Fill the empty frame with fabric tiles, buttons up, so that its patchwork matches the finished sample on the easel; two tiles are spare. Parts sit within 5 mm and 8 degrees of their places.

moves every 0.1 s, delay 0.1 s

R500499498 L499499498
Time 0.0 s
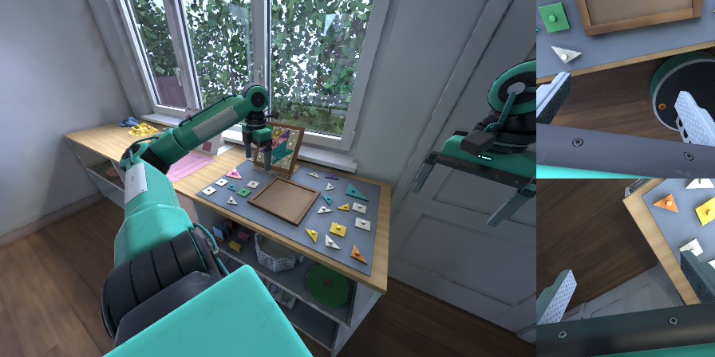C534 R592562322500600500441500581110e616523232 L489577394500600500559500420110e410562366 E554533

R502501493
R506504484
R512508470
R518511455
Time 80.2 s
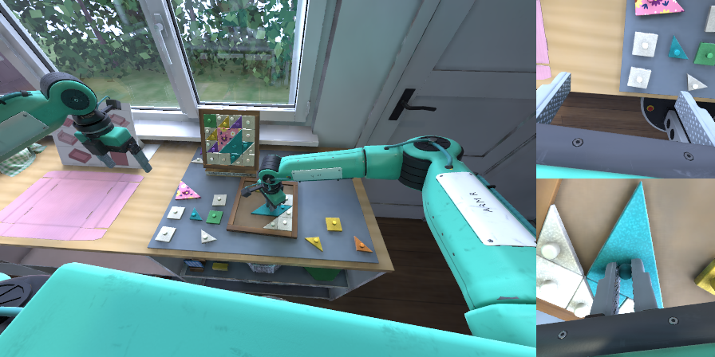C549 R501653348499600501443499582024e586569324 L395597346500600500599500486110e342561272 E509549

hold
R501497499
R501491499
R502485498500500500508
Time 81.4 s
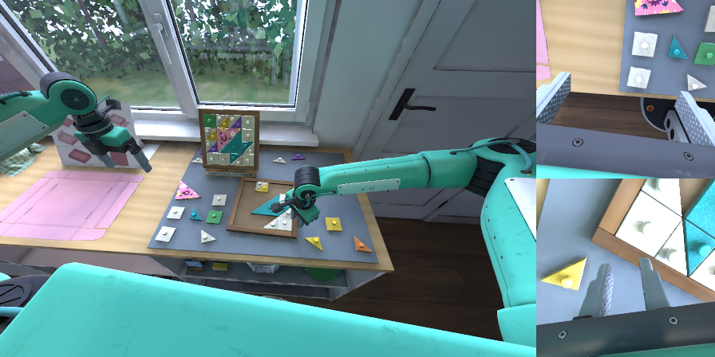C549 R530647325499600502444498583029e617563310 L395597346500600500599500485110e342561272 E509549

R536509470499501500500
R524509480
R512506490
R504502496
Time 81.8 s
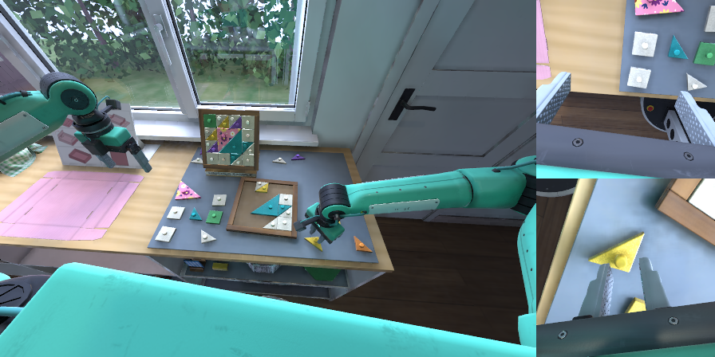C549 R541650316499600501445499584029e627564302 L395597346500600500599500486110e341561272 E509549

hold
hold
R500505498
R500510498500500499500e496503504
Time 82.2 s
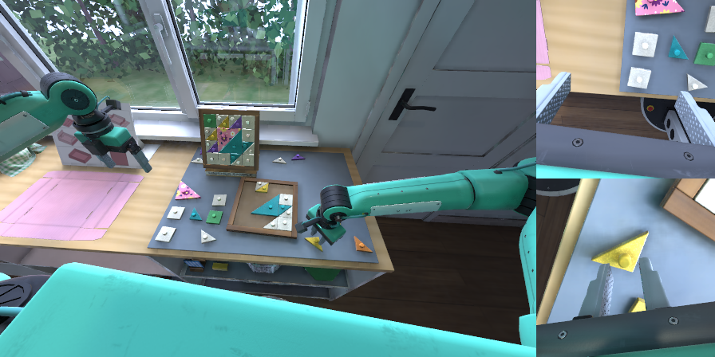C549 R541651316500600501445499584029e628565302 L395597346500600500599500486110e342561272 E509549

R500512498
R500510499
R501506499
hold
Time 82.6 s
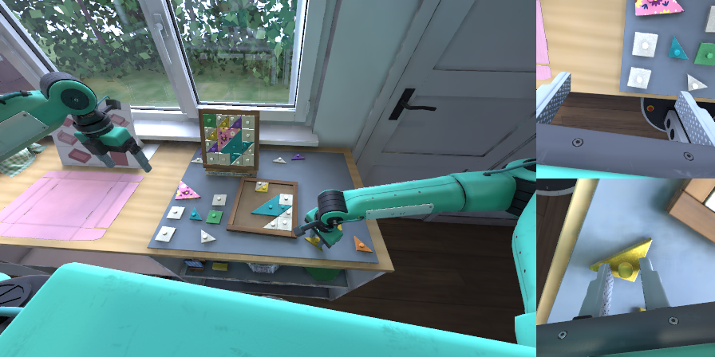C549 R541655316500600501445500584029e626567303 L395596346500600500599500486110e342561272 E509549

hold
R500499499500500500480
hold
hold
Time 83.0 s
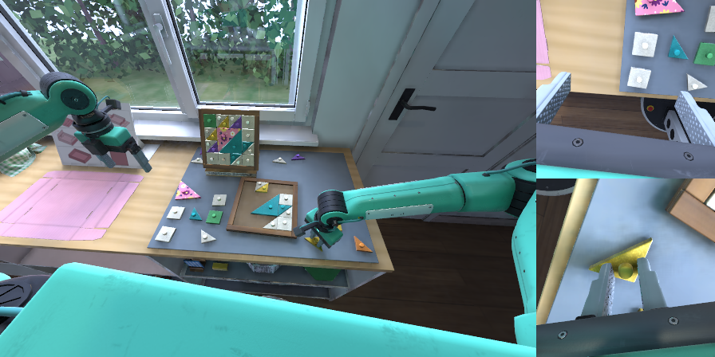C549 R541655316501600501445500584014e626567303 L395596346500600500599500485110e342561272 E509549

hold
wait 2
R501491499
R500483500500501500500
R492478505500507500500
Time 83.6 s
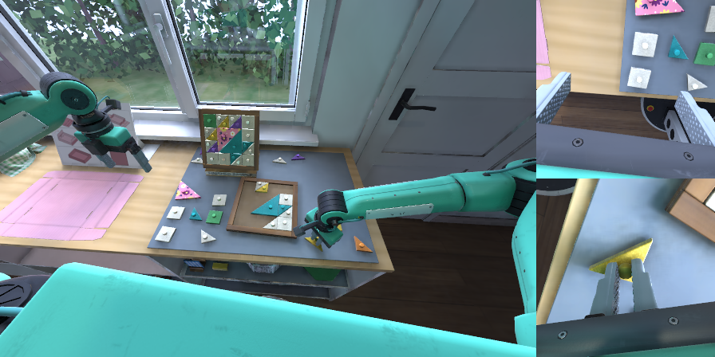C549 R541653316501600501445500584014e627565303 L395596346500600500599500486110e342561272 E509549

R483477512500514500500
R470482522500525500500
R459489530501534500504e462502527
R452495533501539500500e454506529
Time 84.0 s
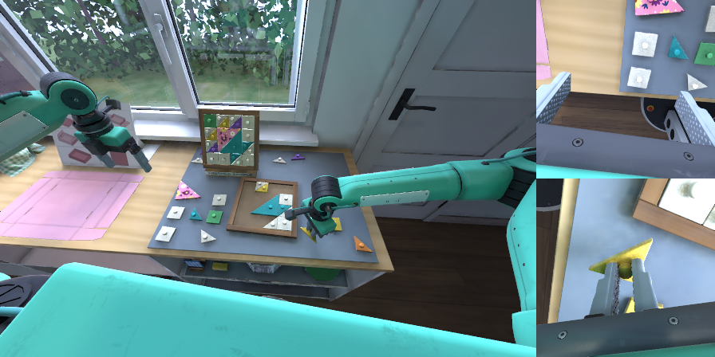C549 R531645323501600500471500596015e616564311 L395596346500600500599500486110e341561273 E509549

R450498535501541500500e452511526
R451499535501541501500e452512522
R451499535501541501500
R450500535501542500500
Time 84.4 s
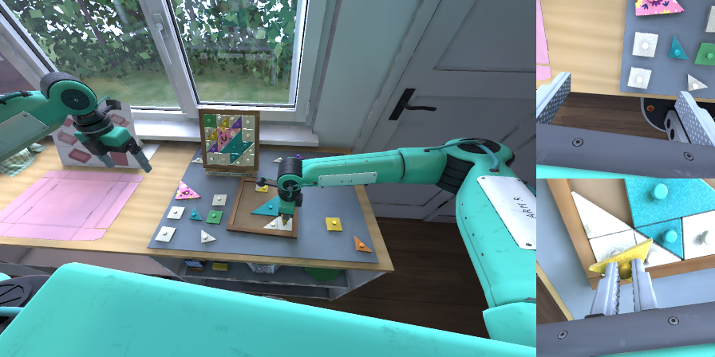C549 R509644338501600500532500595014e595568321 L395597346500600500599500486110e342561272 E509549

R450501535501541500500
R451502535502540500500
R456504532502538500500
R466505524501529501500
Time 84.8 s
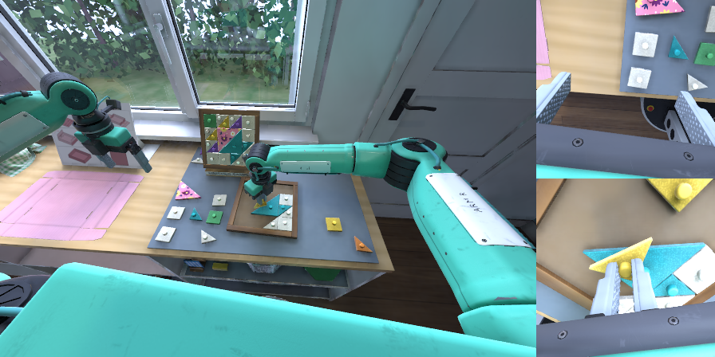C549 R487645353501600499581500559013e571573326 L395597346500600500599500486110e342561272 E509549

R478505516501519501500
R490503508501510500500
R498501503501503500500
hold
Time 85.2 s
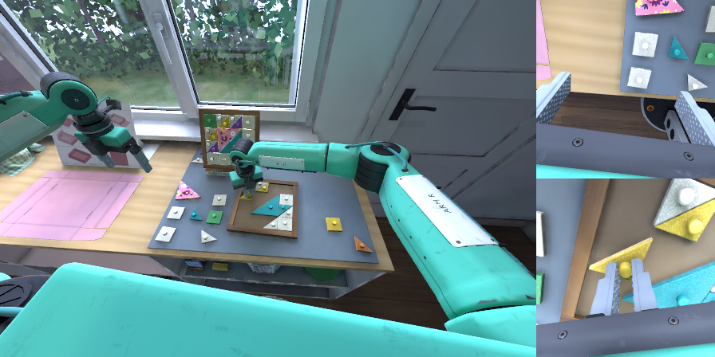C549 R479647359500600500593500537013e564575326 L395597346500600500599500486110e342561272 E509549

R502499499
hold
R501503500501500500500
R501507501
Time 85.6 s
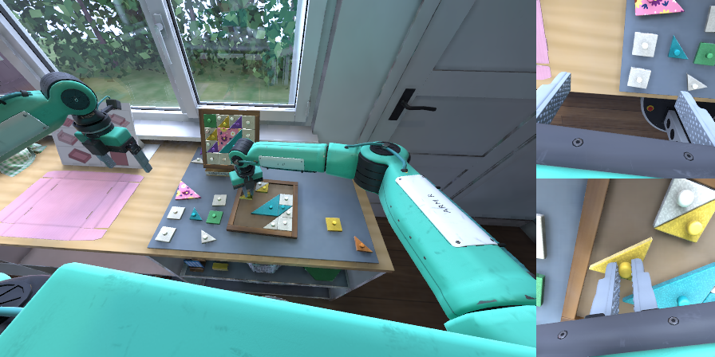C549 R479647360500600500593500538013e564575326 L395597346500600500599500485110e342561272 E509549

R501508500
R501508499
R500507499
R500506499
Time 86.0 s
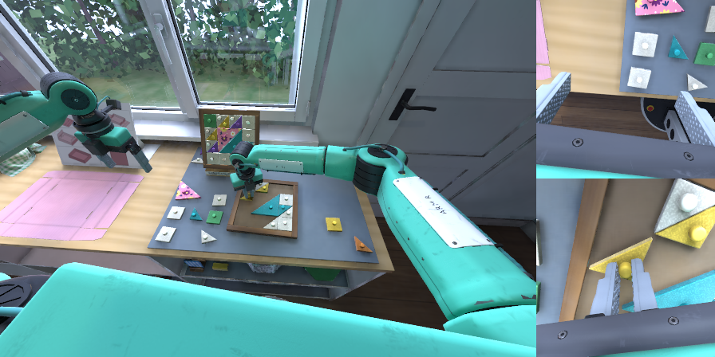C549 R479651360500600501593500537013e563577325 L395597346500600500599500486110e342561272 E509549

R500505499
R500504499
R500502499
hold
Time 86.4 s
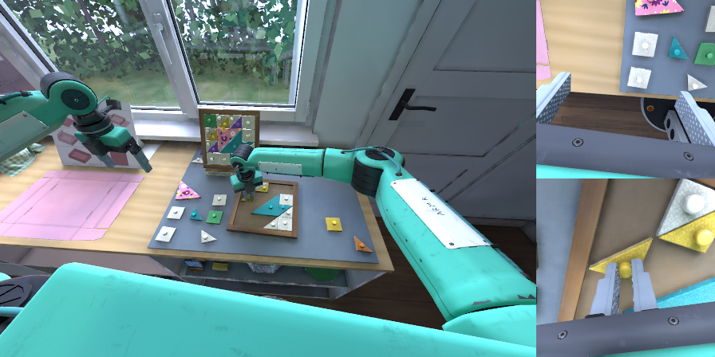C549 R479653360500600501593500537013e563578325 L395597346500600500599500486110e342561272 E509549

hold
R500500499501500500510
R501499499501500500507
hold
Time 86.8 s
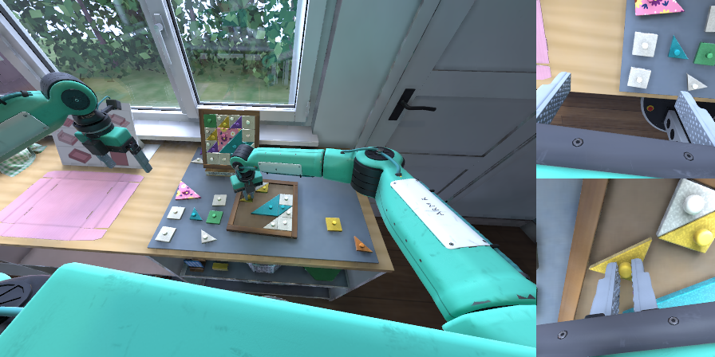C549 R478653360500600501593499537024e563578325 L395597346500600500599500486110e342561272 E509549

R501498499
R500493498
R500487498
R501481499
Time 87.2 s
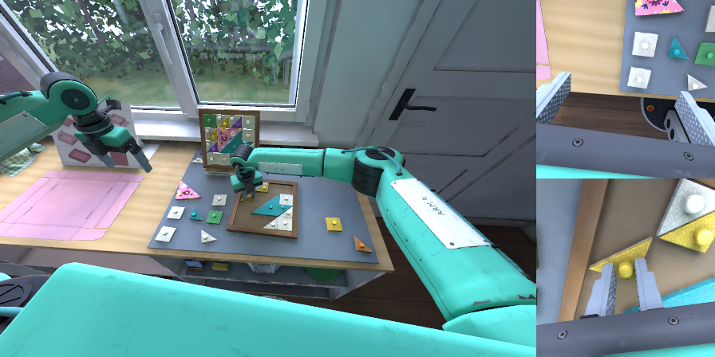C549 R478651360500600501593499537020e563576325 L395597346500600500599500486110e342561272 E509549

R501477499
R501480499
R501487499
R501493499
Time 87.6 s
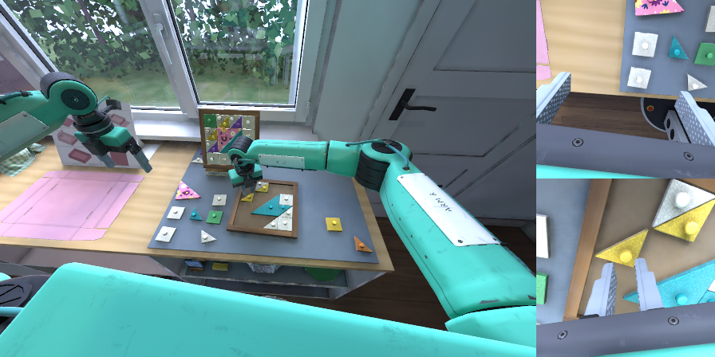C549 R479643360500600502593499537020e564572326 L395597346500600500599500486110e342561272 E509549

hold
hold
hold
B500504505
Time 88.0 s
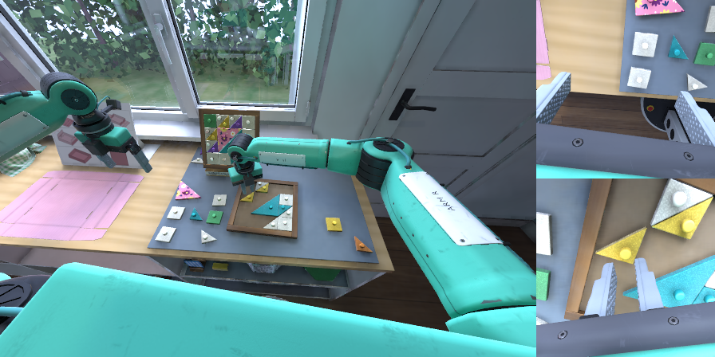C549 R479642360500600501593499537020e565572326 L395597346500600500599500486110e342561272 E509549

B501514517
B502529533
B503542548
B503549558
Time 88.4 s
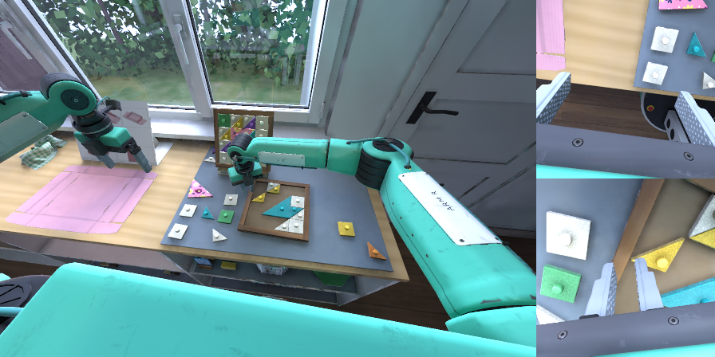C549 R478642360500600501593500537020e562572326 L394596346500600500599500486110e340561272 E509549

R497500499500500500500 B502552561
B502549558
B502541549
B501529535
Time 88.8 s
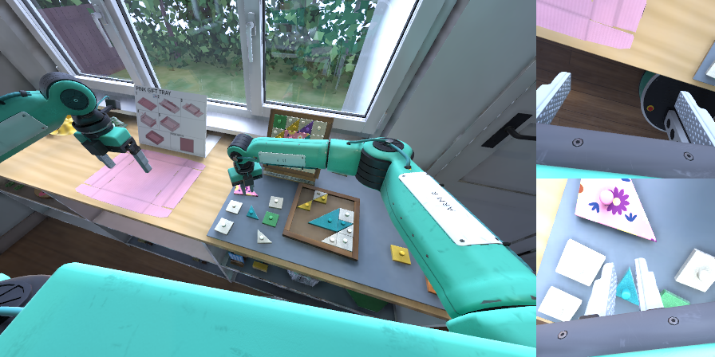C549 R479643360500600501593499537020e566572326 L396597346501600500599499486110e344561272 E509549

B501514517
hold
hold
hold
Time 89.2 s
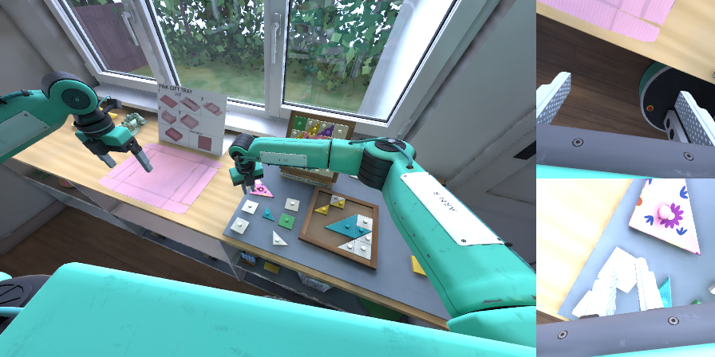C549 R479642360499600501593500537020e565572326 L396596346500600500599500485110e342562273 E509549

hold
R497499499
hold
hold
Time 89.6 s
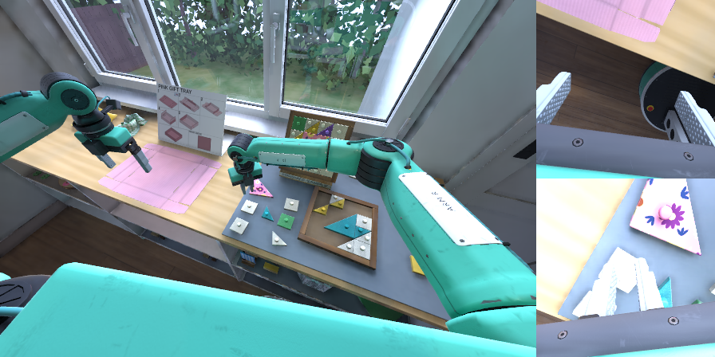C549 R479642360500600501593500537020e565572326 L395597346500600500599500486110e342561272 E509549

hold
hold
hold
E486500
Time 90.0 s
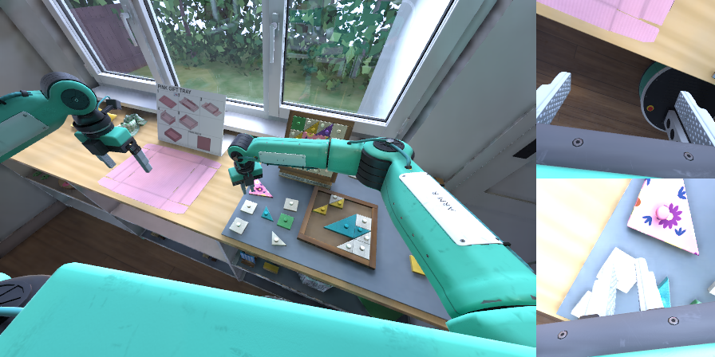C549 R479642360500600501593500537020e565572326 L395597346500600500599500486110e342561272 E509549

E459500
E427500
E405500
E403500
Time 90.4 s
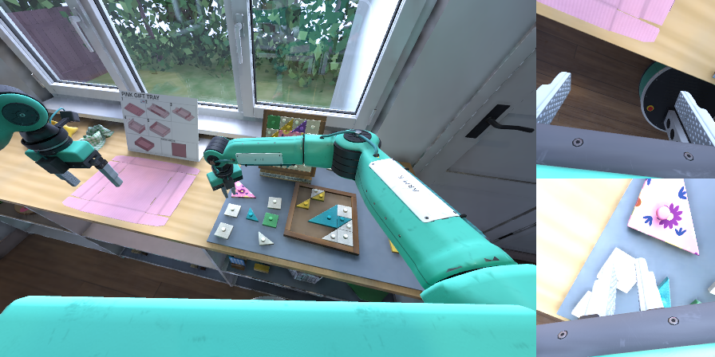C549 R448642351499600501581500559020e540572339 L371597317500600500599500510110e337561232 E495549

E422500
hold
hold
hold
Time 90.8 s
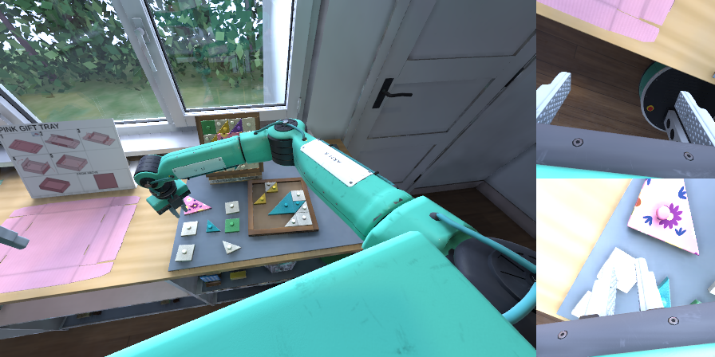C549 R419642334499600501562500578020e510572346 L353597280500600500593500536110e343561190 E479549

hold
hold
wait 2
R510499504500502500508
R521500509500504500500
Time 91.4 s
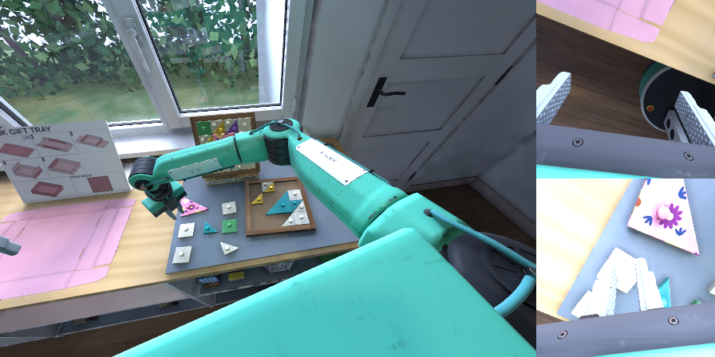C549 R419642334499600501563500578029e511572347 L353597279500600500593500537110e343561189 E479549

R536501517500506500500
R548502523500509500500
R554502526500510500500
R556502526500510500500
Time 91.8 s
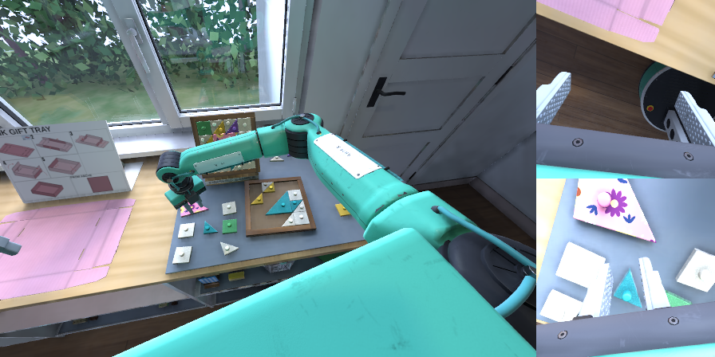C549 R438643343499600501572500570028e529572354 L353597279500600500593500537110e343561189 E479549

R556502527500510500500
R556503527499511499500
R556503527499511499500
R556503528500510500500
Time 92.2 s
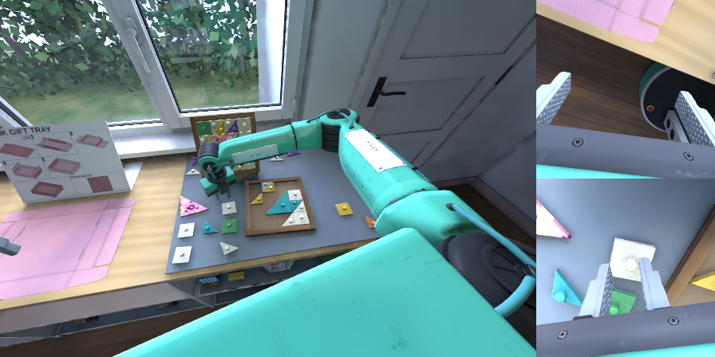C549 R461645355499600501582500557028e553571358 L353597279500600500593500537110e343561189 E479549

R556502529500510500500
R555502529500511499500e547496496
R554502530500511499500e544494494
R553501532500510500500
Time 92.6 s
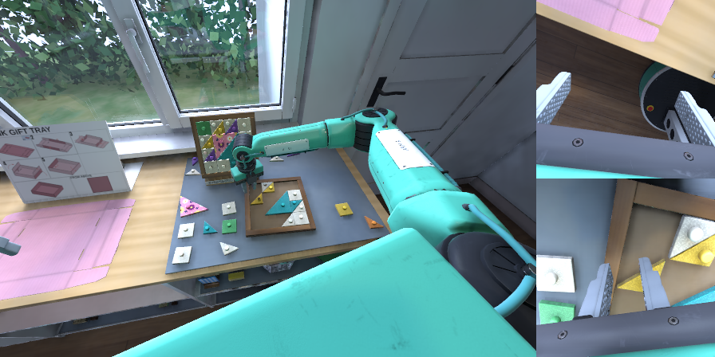C549 R485646369500600501590500544028e575570357 L352597279500600500593500537110e343561189 E479549

R551499535500507500500
R549499539500504500500
R543499544500502500500
R537500548
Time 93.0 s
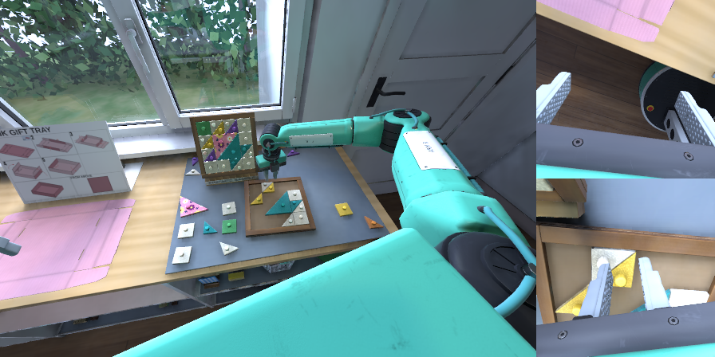C549 R505646386499600501593500537028e590569353 L352597279500600500593500537110e343561189 E479549

R526500553
R515501558
R503503558e466504511
R495505554e457505512
